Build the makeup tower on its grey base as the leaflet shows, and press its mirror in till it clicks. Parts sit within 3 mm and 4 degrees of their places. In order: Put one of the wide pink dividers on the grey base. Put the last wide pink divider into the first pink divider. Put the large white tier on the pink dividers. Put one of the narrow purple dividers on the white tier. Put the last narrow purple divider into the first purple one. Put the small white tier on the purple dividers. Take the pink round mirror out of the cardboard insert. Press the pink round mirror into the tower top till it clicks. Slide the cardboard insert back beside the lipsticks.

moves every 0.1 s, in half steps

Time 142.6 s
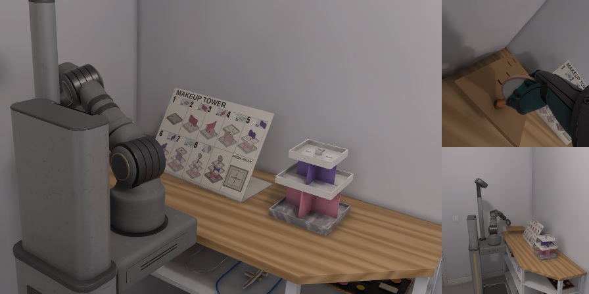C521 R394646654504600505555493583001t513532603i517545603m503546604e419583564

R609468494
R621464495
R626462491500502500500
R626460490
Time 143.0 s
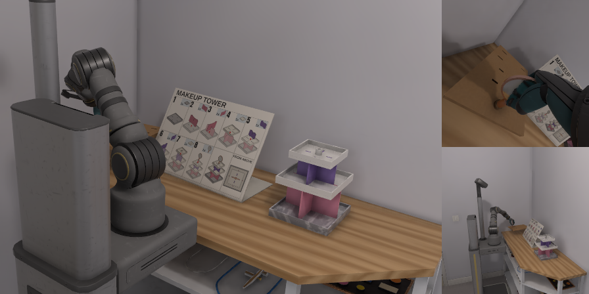C521 R415640653504600505556493583001t513532603i517545603m503546604e427571559

R626458490
R624458489
R627458488500502498500
R625458483
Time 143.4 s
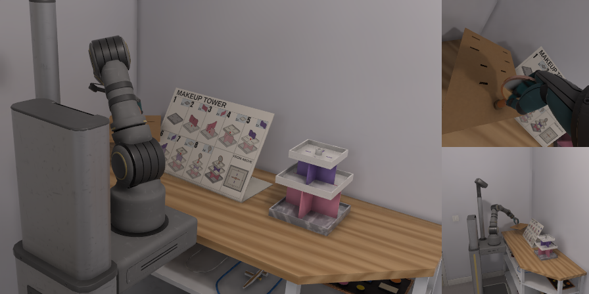C521 R437633651504600505556493582001t512532603i517545603m503546604e438562554

R623456483t504527486i499484491m501490494
R624456481
R622456479500502500500
R623456477
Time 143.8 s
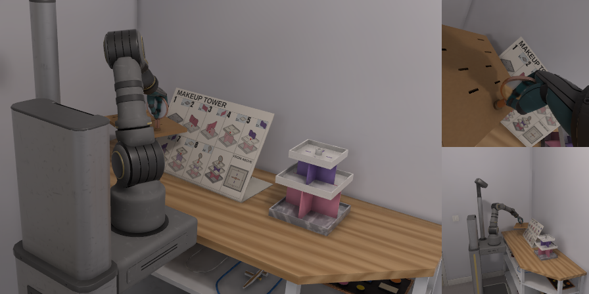C521 R456626648505600505556493582001t512531603i518544603m504547604e448556548

R623456475498502500500t504529484i498483491
R623456473
R622458470500502500500
R620458468
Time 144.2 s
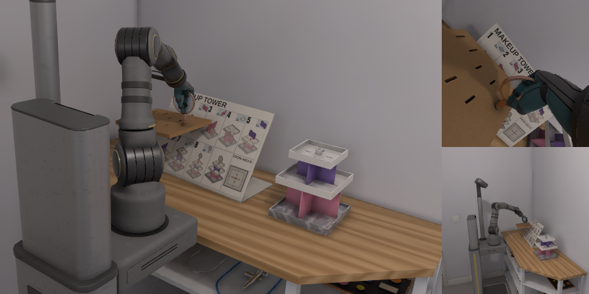C521 R481618643505600504557494582001t512532603i517544604m504546604e456553543

R620460468500502500500
R621460464
R621460464500502500500
R620462460500502500500
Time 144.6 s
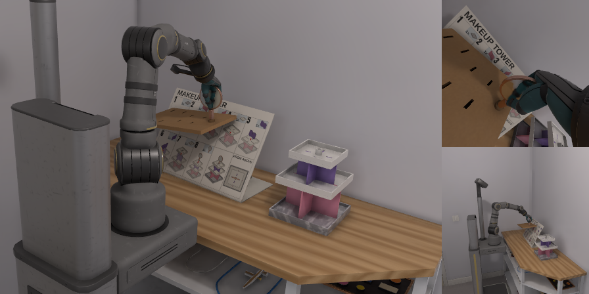C521 R502611636505600504558494581001t512532603i517544604m504546604e461552539

R620464460
R620466456
R618466455500502502500t506529484m500489494
R619470453
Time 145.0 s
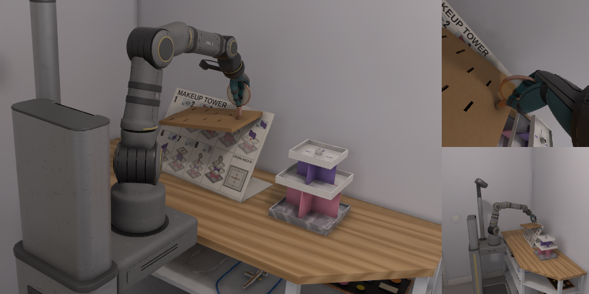C521 R523605628505600503559495581001t513531603i517544604m505546604e464552539

R619472452
R620476450
R620478448498502500500t505531482i499482489
R618482447e538518538
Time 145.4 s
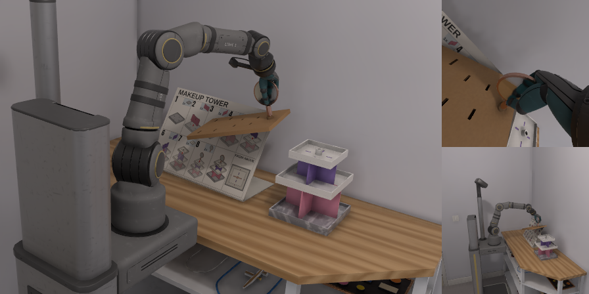C521 R545601619505600502560496580001t513531603i517544603m506546603e469554543

R618486445e545522539
R617492443t506532481i499482489
R617498441i498481489m498489494
R613508440500502500500
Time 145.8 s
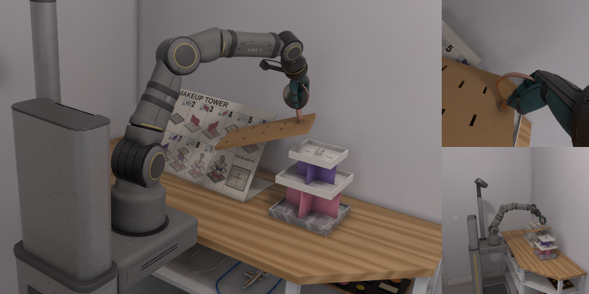C521 R565600609505600501560496580001t513531603i517544603m503546603e479558550

R609520441
R589538452m502490495
R566552464t506531483i499482490m503492496
R534554480t505529484i499483490
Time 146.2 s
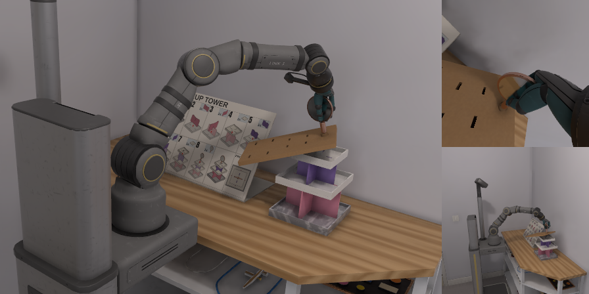C521 R581607600505600501560496580001t514531603i517545604m502545603e491565551

R514548490t505528485i499484491
R502530498t504527486m501493497
R500516500
hold
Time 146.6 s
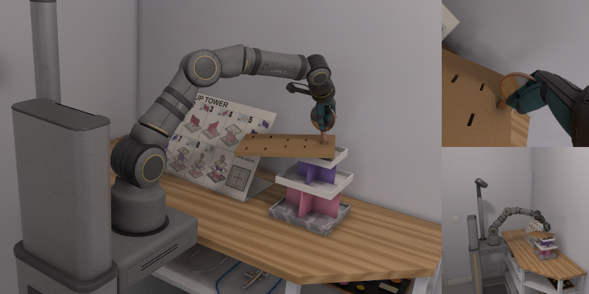C521 R582612600505600501560496580001t514532603i517545604m503545604e492565552

R500500500498500500500t503526487
Rt502525488i499484492
Rt502524488i499485492
R500500500
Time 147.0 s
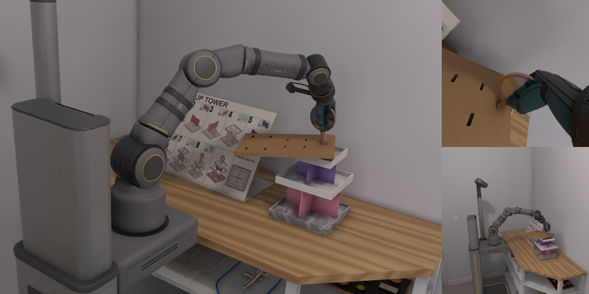C521 R582612600505600501560497580001t514531603i519545604m502545604e492565552

hold
Rt502523489i497486493m502493496
hold
hold
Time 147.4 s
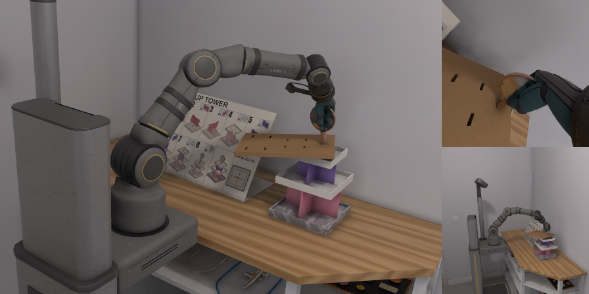C521 R582612600505600501560497580001t514531603i516545604m504545604e492565552

Rt502525488i500485492m500493496
Rt503527486i500483491m499492496
R498500500t503529484i501482490
Rt503531483i500479489m500490495
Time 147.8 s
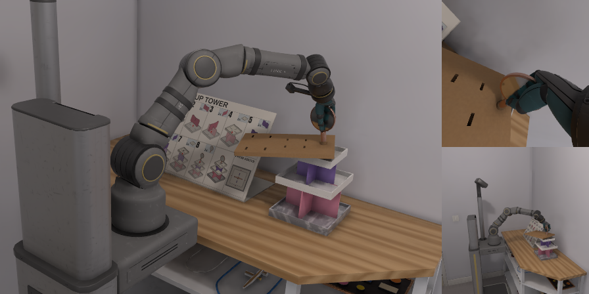C521 R581612600505600501560497580001t514532603i517545604m503545604e492565552

Rt503530484i499480489
Rt503529485i499481490
Rt502527487i499482491
Rt502524488i499485492m503492496
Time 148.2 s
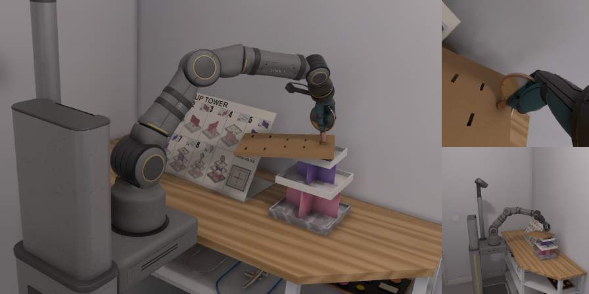C521 R581612600505600501560496580001t513531604i518545604m502544604e492565552

Rt501521491i499487494m503493497
R500492498t500518493i499489495m502495498
R499486496t500517493
R499478496t500517494i498490496m499495498
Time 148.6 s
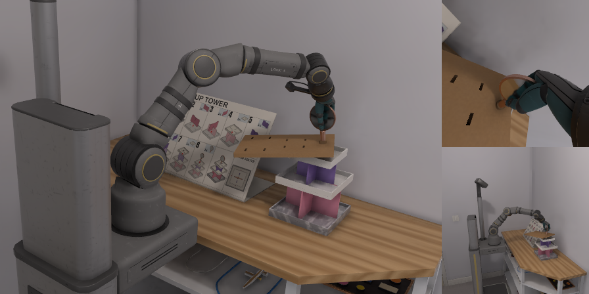C521 R581611599505600501560497580002t513531604i518545604m504545604e491565551

R499478496t500516494i499491496
R497474493t501518493i499489495
R496474489t501516493i499490495
R494470487t500515495i499491496
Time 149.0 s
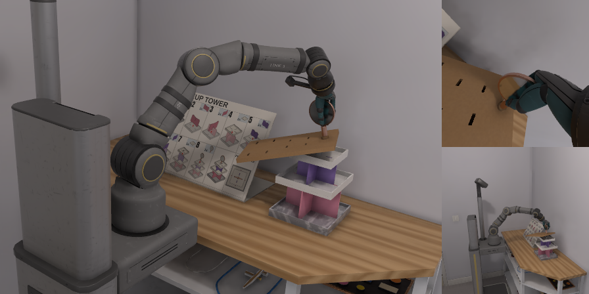C521 R580607598505600501560496580002t513531604i517545604m503545604e491564551

R494472487
R494470487t501516494i500490496
R495470485
R495468485t500514495i500492497m501496498
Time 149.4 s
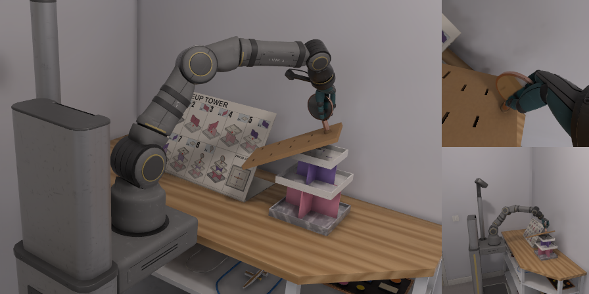C521 R580602596505600501560496580002t513530604i516545604m503545604e490563549

R494472487t500512495i501493497m501497498
R496480491t500510496i501494497m500498499
hold
Rt500514495i499492497m500497499
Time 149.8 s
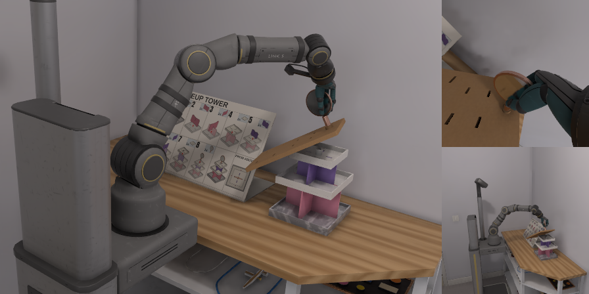C521 R579599594505600501560496580003t513530604i518545604m503545604e489562548

Rt501522490i499487494m500494497
Rt502527487i499484492m501492496
Rt502525488
hold
